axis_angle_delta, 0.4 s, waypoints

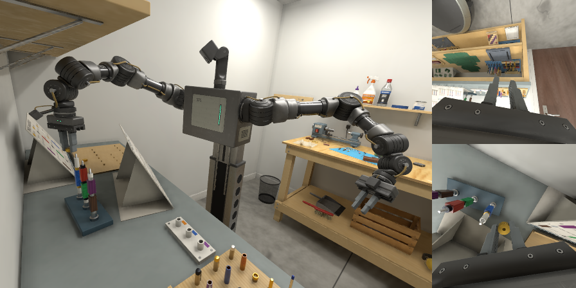R 670 -217 1075, -1 0 -100, 43 -90 -1, 24. L 95 702 975, 59 -32 -74, 54 84 7, 22. Base. Camera 917 616 1341, -79 -55 -28, -59 80 9

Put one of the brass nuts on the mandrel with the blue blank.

right position: -0.3 4.7 1.0; rotation: -0.07 -0.08 0.99 5.4; gripper: 1.6
left position: 0.0 0.0 0.0; rotation: -0.46 -0.81 -0.37 0.1
